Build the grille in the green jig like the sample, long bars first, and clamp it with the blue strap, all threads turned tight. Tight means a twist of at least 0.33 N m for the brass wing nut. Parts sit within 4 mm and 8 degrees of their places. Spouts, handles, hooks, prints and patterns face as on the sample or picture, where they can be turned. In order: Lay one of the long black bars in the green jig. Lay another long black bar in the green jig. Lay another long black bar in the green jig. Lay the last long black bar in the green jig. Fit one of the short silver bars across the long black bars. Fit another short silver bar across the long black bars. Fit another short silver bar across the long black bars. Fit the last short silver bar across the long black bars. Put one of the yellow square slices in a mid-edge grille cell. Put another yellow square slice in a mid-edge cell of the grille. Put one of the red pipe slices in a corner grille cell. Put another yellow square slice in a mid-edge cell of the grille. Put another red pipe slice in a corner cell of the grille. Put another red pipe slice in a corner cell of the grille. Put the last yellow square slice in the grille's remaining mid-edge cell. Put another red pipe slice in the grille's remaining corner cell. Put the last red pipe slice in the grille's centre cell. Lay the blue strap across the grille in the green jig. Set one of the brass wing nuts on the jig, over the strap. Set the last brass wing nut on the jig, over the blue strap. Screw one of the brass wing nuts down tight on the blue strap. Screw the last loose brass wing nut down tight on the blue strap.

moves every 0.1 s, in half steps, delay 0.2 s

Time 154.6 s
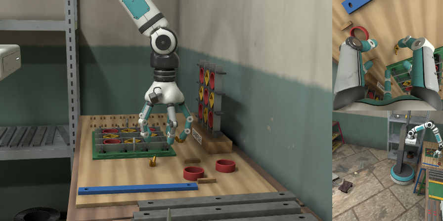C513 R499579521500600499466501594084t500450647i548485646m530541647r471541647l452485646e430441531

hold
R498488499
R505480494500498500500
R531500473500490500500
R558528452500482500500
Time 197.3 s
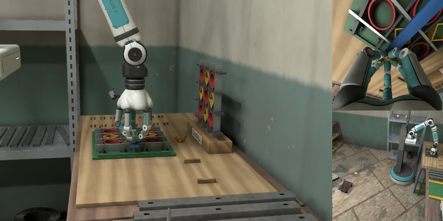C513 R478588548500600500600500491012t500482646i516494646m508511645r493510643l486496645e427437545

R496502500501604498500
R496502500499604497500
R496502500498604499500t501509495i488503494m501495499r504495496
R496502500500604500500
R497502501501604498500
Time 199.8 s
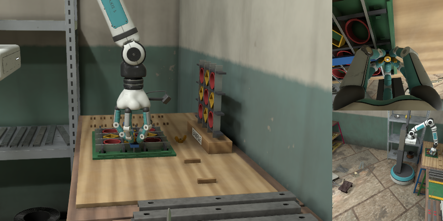C513 R476589549500600499421499438024t500477646i521493646m511516645r490515644l480496645e427437546

R499472502502498501500t500490500i510497500m505507500r493510501l492497500
R510464511502486501500t500495501m503504501l498500501
R524462525500474500500
R533472533500466500500
R535486534500464500500r499501500
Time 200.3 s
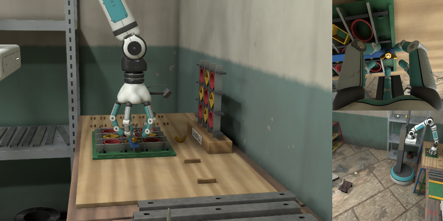C513 R477583550500600500424499435062t500460646i537488646m523532646r478531646l461487646e424434546

R535496534500464500500
R535500534500464500500
R535502534501462498500
R535504534500462500500
R535506534500464500500
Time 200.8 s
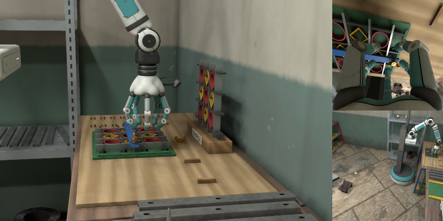C513 R487580560500600499449499414064t500460647i538487646m524533647r476533646l461487647e426436550

R535510534502464501500
R535510534503464499500
R535510534501464498500
R535512534500462500500
R535514534500462500500
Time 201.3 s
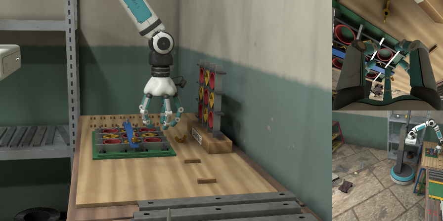C513 R497582569500600499482499402065t500460647i538487646m524533647r476533646l461487647e431443555

R535516534501464498500
R535516534501464498500
R534520532500464500500
R532524531500466500500
R526524525502472501500
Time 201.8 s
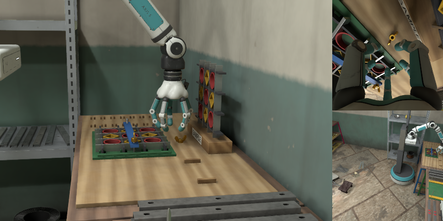C513 R507586579500600499517499401065t500460647i538487646m524533647r476533646l461487647e436453560

R518522518503480499500
R509518509501488498500
R503510504
hold
R499498497
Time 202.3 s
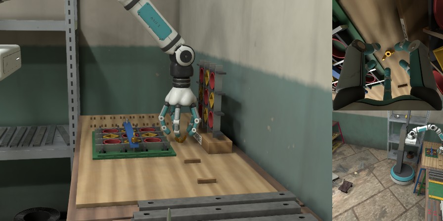C513 R513593585500600499538500408065t500460647i538487646m524533647r476533646l461487647e440462564

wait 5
R497498496
hold
hold
hold
R499508497502492501500t500504499i498501500m497497499r502497500l503501500
R499520497501488503500t500508499i494502500m495494499r504495500l506502500
R499524497501492503500t500511500i491503500m494491500r506492500l509503500
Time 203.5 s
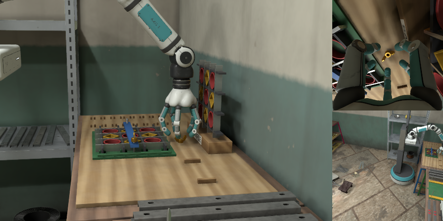C513 R513594585500600499539499408065t500460647i538487646m524533647r476533646l461487647e440463564

R499522497500496500500t500511500i489504500m494491500r506491500l511504500
R499512497t500511500i489504500m494491500r507490500l511504500
R496504498t500511500i489504500m493491500r507490500l512504500
R498500499t500510500i489504500m493490500r507490500l512504500
Rt500505500i495502500m497496500r503496500l505502500
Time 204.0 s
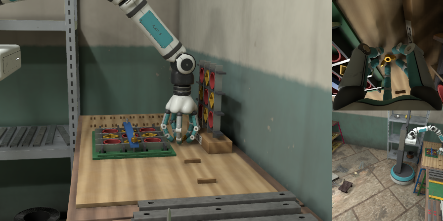C513 R513599585499600500545500411040t500473647i527491646m517523647r483524647l472491647e442467564

R499498497t500504500i495502500m497496500r503495500l505502500
Rt500502499i497501498m498497498r502497498l504501498
Rt500505497i493502496m495493496r505493496l508502496
Rt500507496i489503494m493490493r507490493l512504493
Ri490504495m493490494r507491494
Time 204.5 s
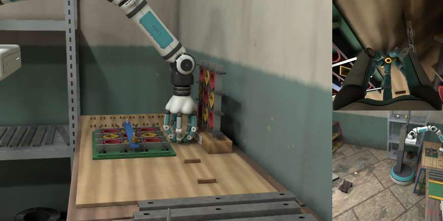C513 R513599585499600500545500411021t500483647i519494647m511516647r488516647l481494647e442467564

R498496499i493504496
R498486499i495504497m493492494l506504496
R494474499
R472460511500490500500l506505496
R449450524500480500500
